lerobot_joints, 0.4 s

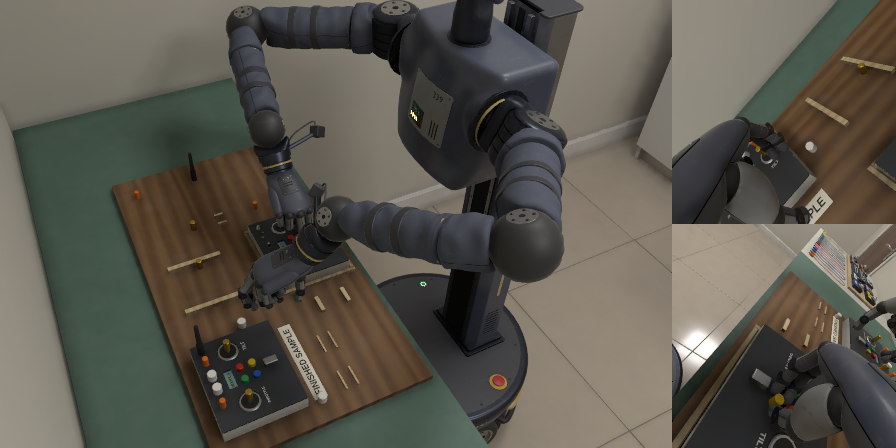R joints 85 39 -100 117 91 -43 -16, 396 -14 56, -1 2 -100, 0 100 2, 8, tips 16 36 124, 24 61 126, 6 57 125, -10 43 56, -22 42 51. L joints 113 50 -124 120 57 -48 68, 522 170 105, 2 0 -100, -96 29 -2, 64, tips 15 -8 124, 23 -89 126, 6 -86 126, -10 -40 66, -21 -39 60. Torso joints 632. Base. Camera 764 894 1018, -32 -64 -69, -90 44 1
{"right_j1.pos": 85.3, "right_j2.pos": 39.2, "right_j3.pos": -100.4, "right_j4.pos": 117.3, "right_j5.pos": 90.8, "right_j6.pos": -42.7, "right_j7.pos": -15.6, "right_grip.pos": 9, "right_thumb_x.pos": 16.2, "right_thumb_y.pos": 35.5, "right_thumb_z.pos": 124.1, "right_index_x.pos": 23.6, "right_index_y.pos": 60.5, "right_index_z.pos": 125.9, "right_middle_x.pos": 5.7, "right_middle_y.pos": 57.3, "right_middle_z.pos": 125.0, "right_ring_x.pos": -10.2, "right_ring_y.pos": 42.8, "right_ring_z.pos": 56.3, "right_little_x.pos": -21.8, "right_little_y.pos": 41.5, "right_little_z.pos": 51.3, "left_j1.pos": 112.9, "left_j2.pos": 50.3, "left_j3.pos": -124.3, "left_j4.pos": 120.1, "left_j5.pos": 57.0, "left_j6.pos": -47.9, "left_j7.pos": 68.3, "left_grip.pos": 67, "left_thumb_x.pos": 15.2, "left_thumb_y.pos": -8.5, "left_thumb_z.pos": 124.5, "left_index_x.pos": 23.2, "left_index_y.pos": -88.9, "left_index_z.pos": 125.7, "left_middle_x.pos": 5.9, "left_middle_y.pos": -86.0, "left_middle_z.pos": 125.6, "left_ring_x.pos": -9.7, "left_ring_y.pos": -39.9, "left_ring_z.pos": 65.8, "left_little_x.pos": -21.2, "left_little_y.pos": -38.8, "left_little_z.pos": 59.7, "t1.pos": 632.0, "forward.pos": 0.0, "left.pos": 0.0, "turn_left.pos": 0.0}

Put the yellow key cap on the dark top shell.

{"right_j1.pos": 86.4, "right_j2.pos": 39.7, "right_j3.pos": -99.4, "right_j4.pos": 118.2, "right_j5.pos": 91.8, "right_j6.pos": -43.8, "right_j7.pos": -14.9, "right_grip.pos": 23, "right_thumb_x.pos": 15.2, "right_thumb_y.pos": 27.2, "right_thumb_z.pos": 124.1, "right_index_x.pos": 23.5, "right_index_y.pos": 63.7, "right_index_z.pos": 124.9, "right_middle_x.pos": 5.6, "right_middle_y.pos": 63.8, "right_middle_z.pos": 125.0, "right_ring_x.pos": -10.2, "right_ring_y.pos": 40.7, "right_ring_z.pos": 62.2, "right_little_x.pos": -21.5, "right_little_y.pos": 40.0, "right_little_z.pos": 56.3, "left_j1.pos": 103.3, "left_j2.pos": 36.1, "left_j3.pos": -120.0, "left_j4.pos": 108.4, "left_j5.pos": 48.9, "left_j6.pos": -57.8, "left_j7.pos": 89.8, "left_grip.pos": 35, "left_thumb_x.pos": 15.1, "left_thumb_y.pos": -23.7, "left_thumb_z.pos": 124.6, "left_index_x.pos": 23.2, "left_index_y.pos": -70.4, "left_index_z.pos": 125.5, "left_middle_x.pos": 5.9, "left_middle_y.pos": -70.5, "left_middle_z.pos": 125.6, "left_ring_x.pos": -9.8, "left_ring_y.pos": -39.9, "left_ring_z.pos": 65.7, "left_little_x.pos": -20.9, "left_little_y.pos": -38.7, "left_little_z.pos": 59.8, "t1.pos": 632.4, "forward.pos": -0.1, "left.pos": 0.0, "turn_left.pos": 0.0}
